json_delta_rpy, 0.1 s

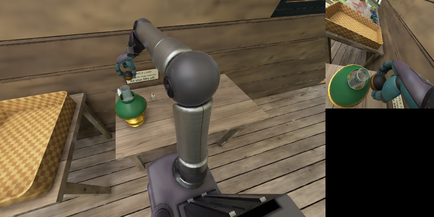R 548 165 378, 0 0 -100, 46 89 0, 47, tips 15 14 125, 24 76 125, 6 76 125, -9 41 58, -21 41 52. Base. Head -17 52. Camera 13 132 730, 59 -18 -79, -29 -96 0

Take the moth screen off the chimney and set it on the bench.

{"arm": {"position": {"x": 14.4, "y": -15.4, "z": -15.9}, "rotation": {"roll": 0.0, "pitch": 0.1, "yaw": -1.6}, "grip": 0.34, "ring": {"ring_x": -0.9, "ring_y": 0.7, "ring_z": -0.7}}}
